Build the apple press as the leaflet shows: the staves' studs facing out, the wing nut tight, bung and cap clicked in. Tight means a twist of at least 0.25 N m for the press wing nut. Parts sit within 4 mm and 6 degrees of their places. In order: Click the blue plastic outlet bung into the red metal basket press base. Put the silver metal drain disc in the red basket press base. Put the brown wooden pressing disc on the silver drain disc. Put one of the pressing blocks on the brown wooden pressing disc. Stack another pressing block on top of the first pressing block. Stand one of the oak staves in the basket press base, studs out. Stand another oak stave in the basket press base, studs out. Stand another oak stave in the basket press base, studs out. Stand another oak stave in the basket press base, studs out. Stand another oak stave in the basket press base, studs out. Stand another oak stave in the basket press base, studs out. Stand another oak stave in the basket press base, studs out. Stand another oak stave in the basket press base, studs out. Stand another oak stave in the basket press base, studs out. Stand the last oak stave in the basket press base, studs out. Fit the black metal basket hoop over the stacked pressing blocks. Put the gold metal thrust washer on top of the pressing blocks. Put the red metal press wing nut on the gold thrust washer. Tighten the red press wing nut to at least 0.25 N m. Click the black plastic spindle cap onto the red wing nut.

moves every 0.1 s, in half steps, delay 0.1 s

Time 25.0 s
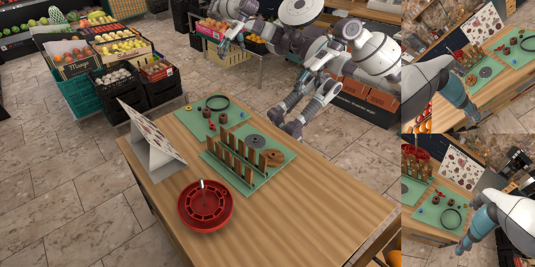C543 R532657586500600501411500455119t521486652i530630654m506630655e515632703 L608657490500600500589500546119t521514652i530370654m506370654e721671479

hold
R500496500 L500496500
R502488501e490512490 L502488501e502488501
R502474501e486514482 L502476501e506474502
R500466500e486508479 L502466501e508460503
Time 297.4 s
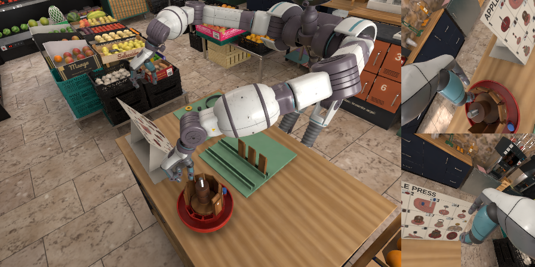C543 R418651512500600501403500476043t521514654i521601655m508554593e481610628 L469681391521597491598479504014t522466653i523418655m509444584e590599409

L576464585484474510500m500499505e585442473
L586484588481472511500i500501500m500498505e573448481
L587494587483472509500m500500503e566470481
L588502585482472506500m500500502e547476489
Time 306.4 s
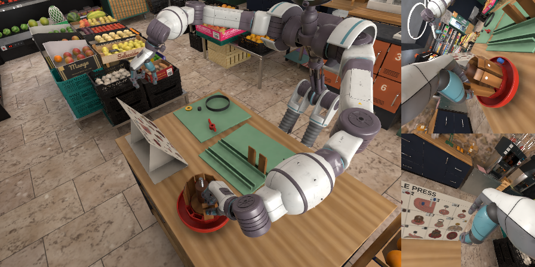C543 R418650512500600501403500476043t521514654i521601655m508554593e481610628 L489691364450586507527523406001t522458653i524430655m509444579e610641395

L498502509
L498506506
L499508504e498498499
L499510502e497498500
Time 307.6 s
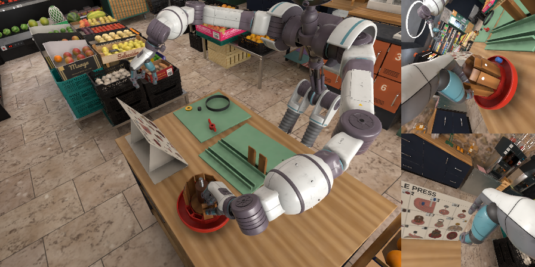C543 R418650512500600501403500476043t521514654i521601655m508554593e481610628 L488696366450587506528523407001t522458653i524430655m509444579e611643395

L498508509
L499508504502500501500
L499508504
L499510504
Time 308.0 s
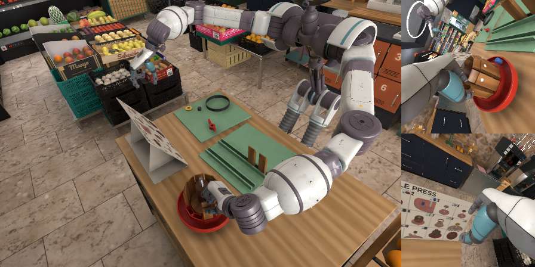C543 R418650512500600501403500476043t521514654i521601655m508554593e481610628 L488697368450587507528523407001t521458653i524430655m509444579e612644395

L499510504
L499510504
hold
L499504502
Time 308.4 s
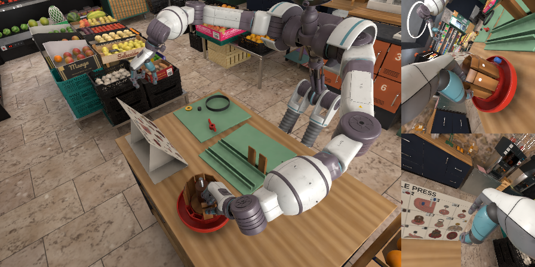C543 R418650511500600501403500476043t521514654i521601655m508554593e481610628 L488699368450586507528524407001t521458653i524429655m509444579e612645395

hold
hold
Lt503491497i502509497
L500500500t500498499i500502499
L500498500t500501500i500499500
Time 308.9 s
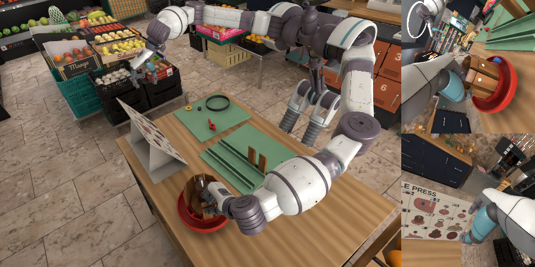C543 R418650512500600501403500476043t521514654i521601655m508554593e481610628 L488700369450586507528524407001t521458653i524429655m509444579e612645395

L500494500
L500478500t500501500
L502462501t501501500i500500499e505478494
L509442502t500504500i499497500e517468488
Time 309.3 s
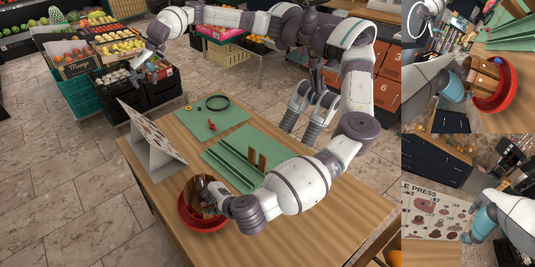C543 R418650511500600501403500476043t521514654i521601655m508554593e481610628 L487698369450586507528524407004t520459653i524427655m509444579e612645395

L522432507501504498500t501507500i499491499m500502504e527464485
L553440524499516494500t501507500i499491500m500501505e540468481
L579456545497532488500t501503500i499495500m500501509e545470482
L593472566496546482500t501499500m500500505e536472487
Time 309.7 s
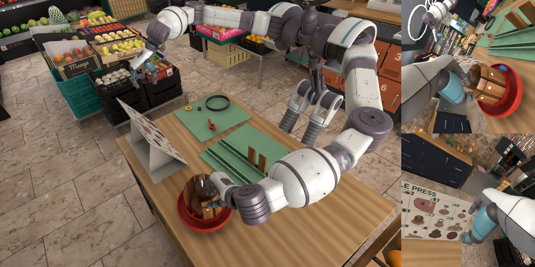C543 R418650512500600501403500476043t521514654i521601655m508554593e481610628 L492686371452587509524523406012t521466653i523420654m509445582e618638392

L592480580495552478500t500498500m500503506e522474492
L583488591491556475500m500501505e511474496
L578496598490558477500e507478498
L572504605487558477500e500482500
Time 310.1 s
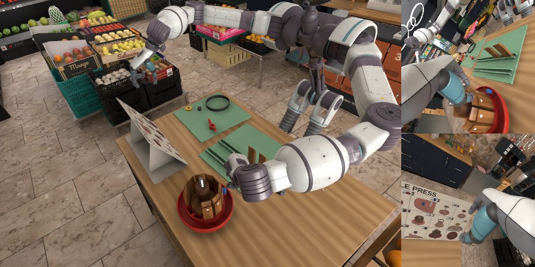C543 R418650511500600501403500476043t521514654i521601655m508554593e481610627 L512681387468593518494517402011t521465653i523419655m509447589e625632389

L570504609486556479500m499499502e497482500
L566510613485554478500e488484503
L561516617483554479500e481488505
L553518621481554482500e471490508
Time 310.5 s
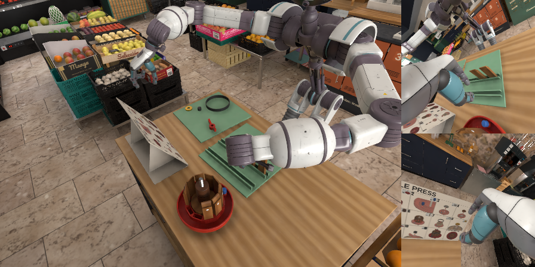C543 R418651512500600501403500476043t521514654i521601655m508554593e481610627 L527683410489598516458510410012t521465653i523419655m508446592e626629389

L547524621481552485500e464494510
L539528609486538489500e467500510
L528528591492522494500e479506507
L516532554e486512504
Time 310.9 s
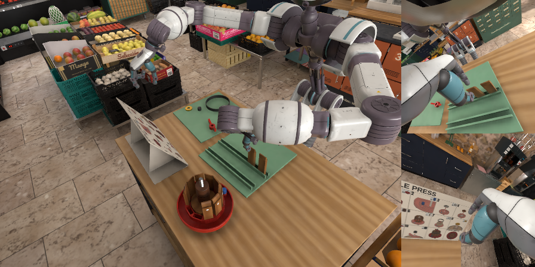C543 R418650512500600501403500476043t521514654i521601655m508554593e481610627 L537687433501600504431504428012t521465653i523419655m508446593e621627390

L507532521e493514502
L500522500
hold
hold
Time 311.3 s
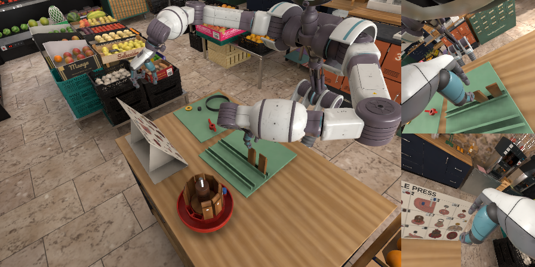C543 R418650511500600501403500476043t521514654i521601655m508554593e481610627 L540693440503600503429504430012t521465653i523419655m508446593e619629391

hold
hold
hold
L502514501501502498500
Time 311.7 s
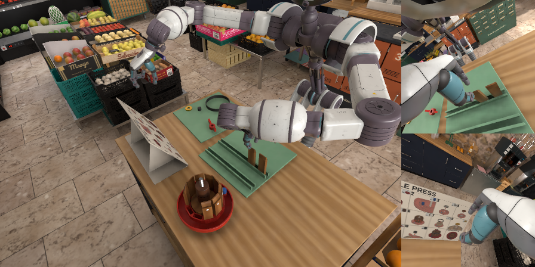C543 R418650512500600501403500476043t521514654i521601655m508554593e481610628 L539693440503600503429504430012t521465653i523419655m508446593e619629391

L502530504
L500546503
L500550500e496520502
L500546500e496516502
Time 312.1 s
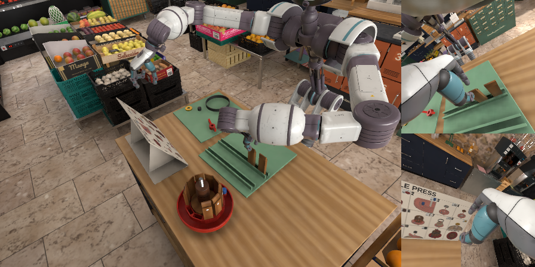C543 R418650512500600501403500476043t521514654i521601655m508554593e481610628 L540699440504600504428505431012t521465653i523419655m508446593e619632391

L500532500
L500516500
hold
hold
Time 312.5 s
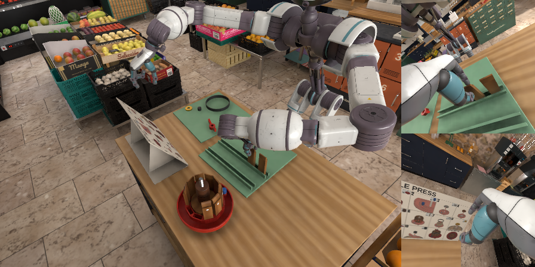C543 R418650511500600501403500476043t521514654i521601655m508554593e481610628 L540706440504600504428505431012t521465653i523419655m508446593e618635392

hold
Lt500498500i500503500
Lt500496500i501505500
hold
Lt500496500i501505500
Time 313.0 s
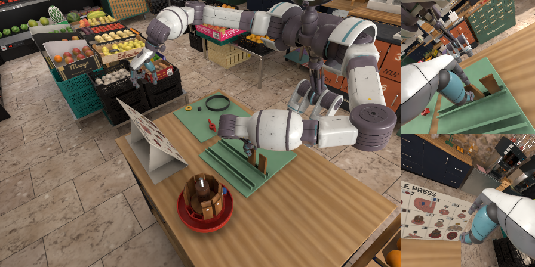C543 R418650512500600501403500476043t521514654i521601655m508554593e481610628 L540706440504600503428505431008t521462653i524422655m508446593e618635392

Lt500497500i500505500
Lt500497500i500505500
Lt500497500i500505500
Lt499500500i500501500
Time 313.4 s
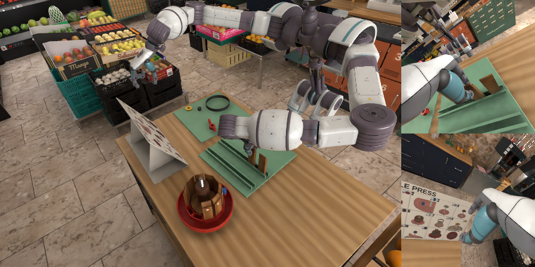C543 R418650512500600501403500476043t521514654i521601655m508554593e481610628 L540706440504600503428505431003t522459653i524427655m508446593e618635392

Lt500495499i501506498m500500499
Lt501489497i502511496m501501496
Lt502485496i503514495
Li502512495m500500496
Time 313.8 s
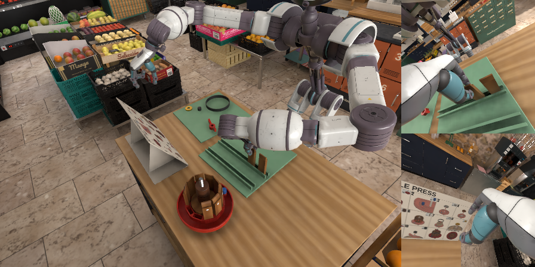C543 R418650512500600501403500476043t521514654i521601655m508554593e481610628 L540706440504600503428505431001t521459653i524429655m509446590e618635392

L500490500t502485495i502514495m500500496
L500474500m500500496
L500442500500496500500m500500496
L499408502500492500500m500500496e511458496
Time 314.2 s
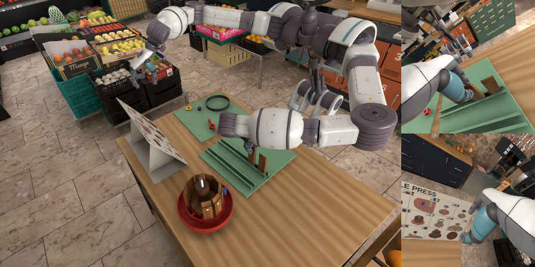C543 R418650511500600501403500476043t521514654i521601655m508554593e481610628 L540702440503600504428505431000t522457653i524429655m509446586e618634391

L495384503500476500500e518444494
L487376507500454500500m500500496e526442493
L469384506497436500500e529452492
L442392503497424500500e524454496
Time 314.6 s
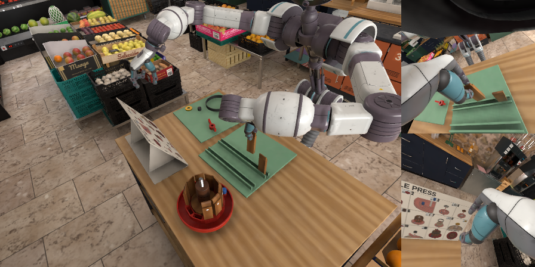C543 R418650512500600501403500476043t521514654i521601655m508554593e481610627 L537679441502600503446504416000t522457653i524429655m509446581e622625390

L415418492499416502500m500498498e507462501
L393448474499414502500e496468505
L383474458498412503500e488478506
L381490447496412502500e488484506
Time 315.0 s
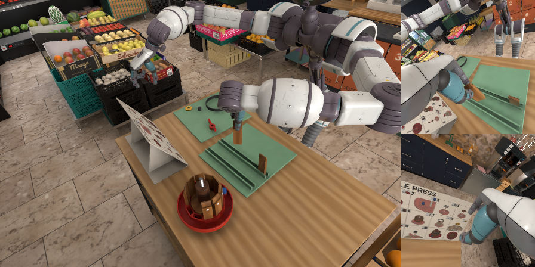C543 R418650512500600501403500476043t521514654i521601655m508554593e481610628 L519663438501600501502501400000t521457653i524429655m509444579e623616390

L383500438496412502500e485486506
L386502431496412502500e484480508
L391506425495412503500e483476509
L394504421493414502500e476468514
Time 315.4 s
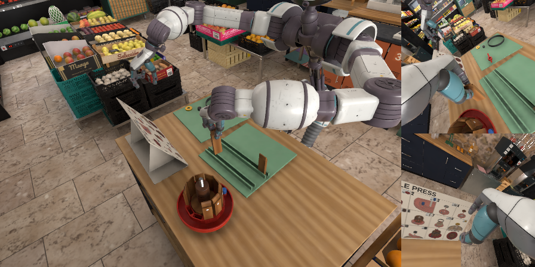C543 R418651511500600501403500476043t521514654i521601655m508554593e481610627 L496663425503600500560498420001t521457653i524429655m509444579e619612392

L396504418494414501500e467464520
L398506412494412501500e457460525
L402506408494412501500e450456532
L409504403494412501500e439456539
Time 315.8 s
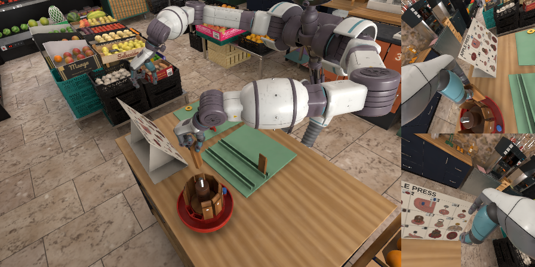C543 R418650512500600501403500476043t521514654i521601655m508554593e481610628 L475664407505600500595495469001t521457653i524429655m509444579e610605397

L414502396494412501500e428464545
L423504391494412498500e418472555
L437504386494414498500e416482558
L456504381494416498500e419494558
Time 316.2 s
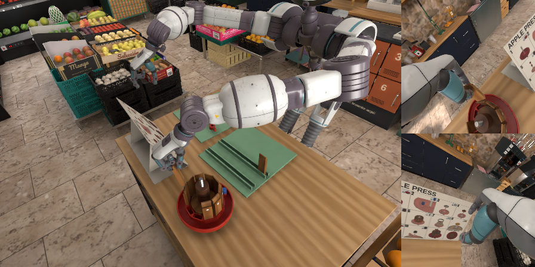C543 R418650512500600501403500476043t521514654i521601655m508554593e481610627 L459664386508600503595492530001t521457653i524429655m509444579e595598406

L491518389494418498500e445504541
L532528408496422499500e487500510
L566548435497426498500e522500485
L587574464497428498500e539510467
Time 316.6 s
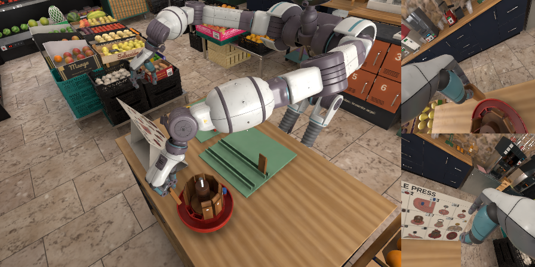C543 R418651512500600501403500476043t521514654i521601655m508554593e481610628 L460668366506600507564490576001t521457653i524429655m509444579e584599413

L577592487497442498500e532520469
L552598498497462498500e516526480
L526584503500480497500e502526491
L509562505500492497500e497530495
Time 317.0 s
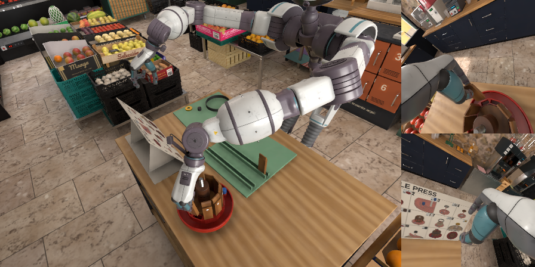C543 R419650511500600501403500476043t521514654i521601655m508554593e481610627 L473685363504600509533491594001t521457653i524429655m509444579e591602408

L502534501e498526496
L502514501
hold
hold
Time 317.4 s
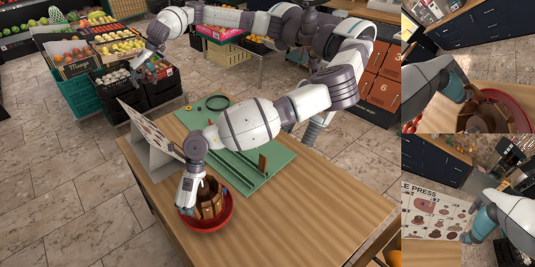C543 R418650512500600501403500476043t521514654i521601655m508554593e481610628 L474692364505600509531490595001t521457653i524429655m509444579e590606407

L500500500
L500500503
L503500505
L504500508
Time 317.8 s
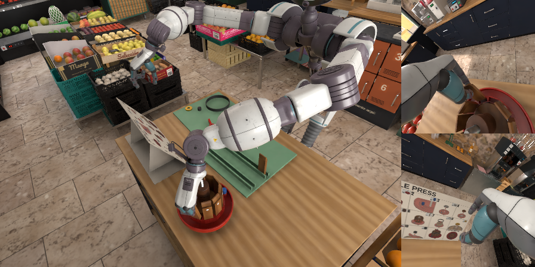C543 R418650512500600501403500476043t521514654i521601655m508554593e481610628 L474692364505600509531490595001t521457653i524429655m509444579e590606407

L505504507
L503506505
L502510501
L500512500
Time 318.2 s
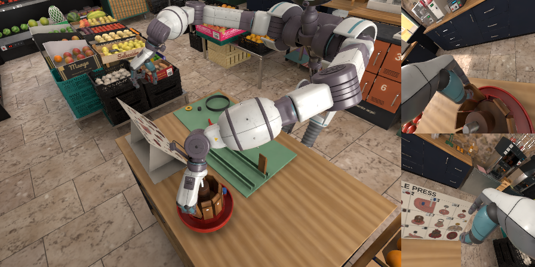C543 R418650512500600501403500476043t521514654i521601655m508554593e481610628 L475693365505600508531490595001t521457653i524429655m509444579e591606406

L500512500
L500510500
L500510500
L500508503503500500500
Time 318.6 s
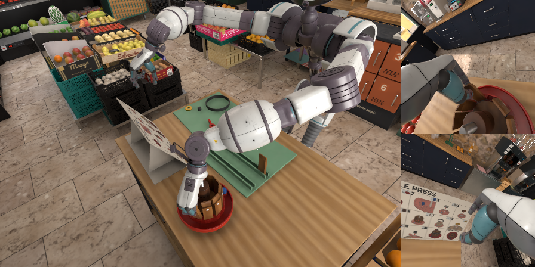C543 R418650511500600501403500476043t521514654i521601655m508554593e481610628 L475695365505600509531490595001t521457653i524429655m509444579e591607406

L502506507507500498500
L505504507510500497500
L505506507512500497500
L505506507511500496500
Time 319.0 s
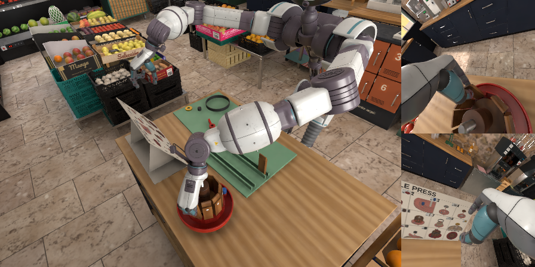C543 R418650512500600501403500476043t521514654i521601655m508554593e481610628 L475696367506599513531485594001t521458653i524429655m509444579e591609406

L502508507508500496500
L502510507507500498500
L503510505507500498500
L503510505507500498500t503485496i502513496
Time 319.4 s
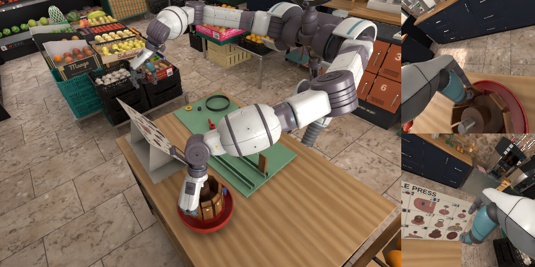C543 R418650512500600501403500476043t521514654i521601655m508554593e481610627 L476698368508598519530480593001t522459653i524430654m509444579e590611406

L502510504507500498500
L502510504
hold
hold
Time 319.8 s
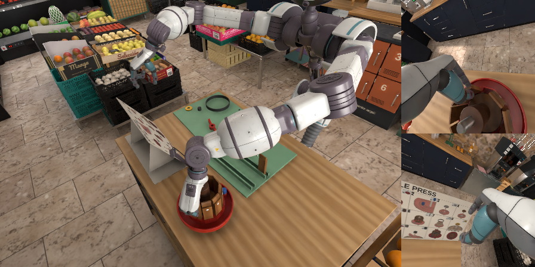C543 R418650511500600501403500476043t521514654i521601655m508554593e481610628 L476700369509597522530477592002t522460654i524430654m509444579e590613406

hold
Lt501492498i501506498
L500500500t500499500i500501500
Lt500501500i500499500
L499496502
L500480500t500500499i500499500e500484503
L502460501t501501500i500499500e502476501
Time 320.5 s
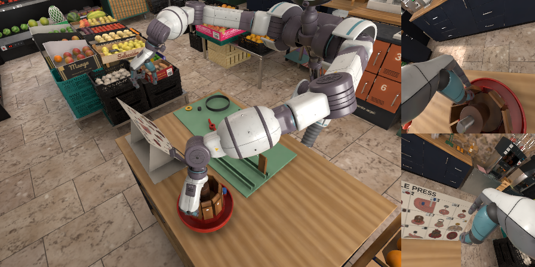C543 R418650511500600501403500476043t521514654i521601655m508554593e481610628 L476699369509597522530476592005t522462654i524428655m509444579e590613406

L507428498500504500500t500504500i499495500m500500501e514460498
L517408498500512500500t500506500i499491500m500500502
L537410498499538502500t500504500m500502508
L559428503496566502500t500500499m500501506e603464454
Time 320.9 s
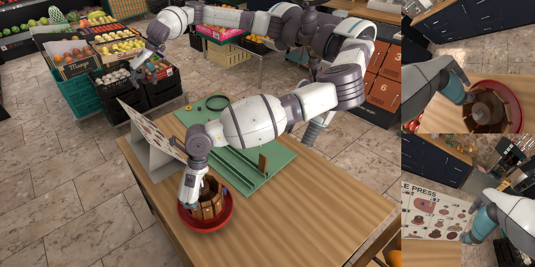C543 R418650512500600501403500476043t521514654i521601655m508554593e481610628 L479684369510597521536477590013t522466654i523422655m509444580e593605405

L572450509496582505500t500498500i500499500m500501509e621478447
L572462519498588506500m500500506e620494452
L570476530498588506500m500500506e613512457
L567484538499588507500e601526462
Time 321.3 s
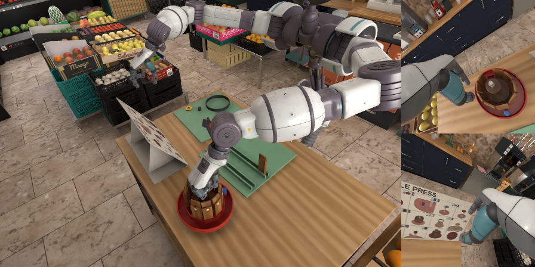C543 R419650511500600501403500476043t521514654i521601655m508554593e481609628 L493674371516598509581482556012t522465654i523419655m509446590e616600396

L566492542502588507500m500500502e592538468
L565492544502590507500e578538475
L570504547503590505500e565546480
L566506549505588507500e551546484
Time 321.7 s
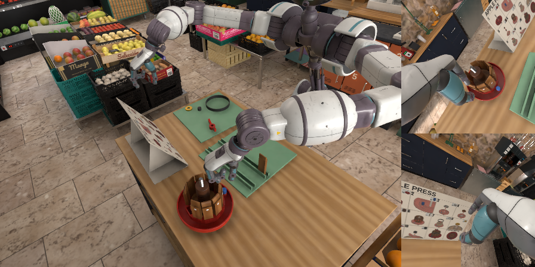C543 R418651512500600501403500476043t521514654i521601655m508554593e481610628 L506672380514599497599486497012t522465654i523419655m509446592e635606389

L562506551508588506500e537544488
L560512553508588503500e519540492
L559514554508588503500e509534495
L555516556509590502500e497532498
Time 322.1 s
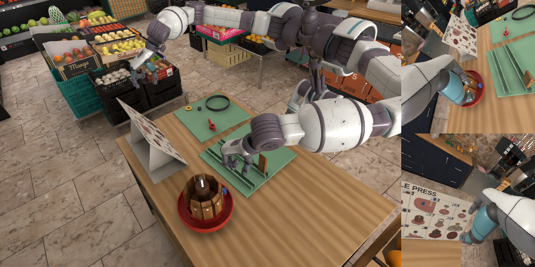C543 R418650511500600501403500476043t521514654i521601655m508554593e481610628 L519673390506600492579491439012t522465654i523419655m509446592e645614387

L555520556510590500500e483530499
L553522555510588500500e474524500
L551524555508588499500e468518502
L549526557508588496500e459518503
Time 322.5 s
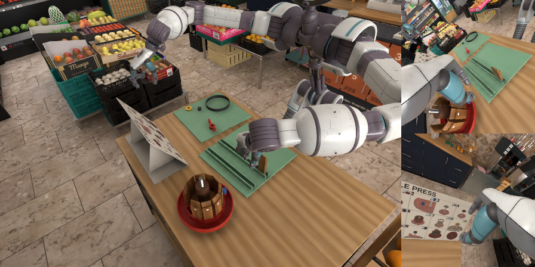C543 R418650511500600501403500476043t521514654i521601655m508554593e481610628 L530677402499600495528496404012t522465654i523419655m509446592e644620386

L545526559509590495500e452516506
L545528559508590493500e451514507
L544530560508590493500e453510508
L546532562506586492500e455510508
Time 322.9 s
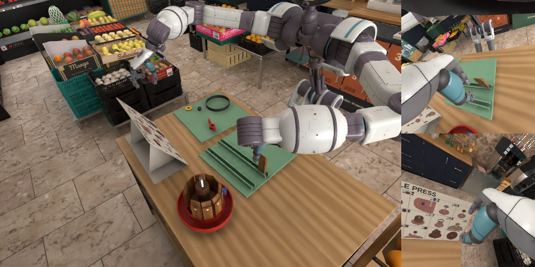C543 R418650511500600501403500476043t521514654i521601655m508554593e481610628 L540682414499600501465500406012t522465654i523419655m509446592e637623387

L548540566503568492500e468514505
L543542562502546494500e482516504
L529540541501524496500
L513532516
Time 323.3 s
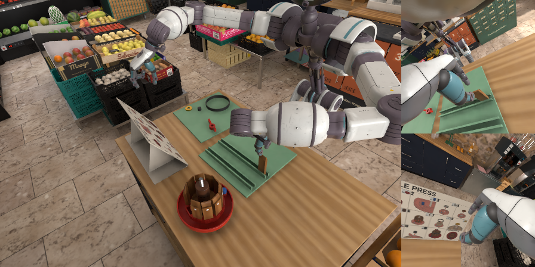C543 R418650512500600501403500476043t521514654i521601655m508554593e481610627 L549690427502600503429504429012t522465654i523419655m509446592e632625388

L502522501501502498500
hold
hold
hold
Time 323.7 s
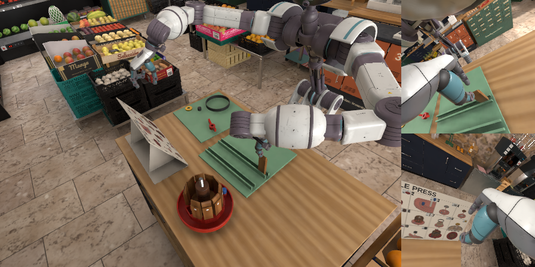C543 R418650511500600501403500476043t521514654i521601655m508554593e481610628 L549693428503600503428505431012t522465654i523419655m509446592e631627388

L502512501
L502528501
L502546501501500498500
L500552500e494518501
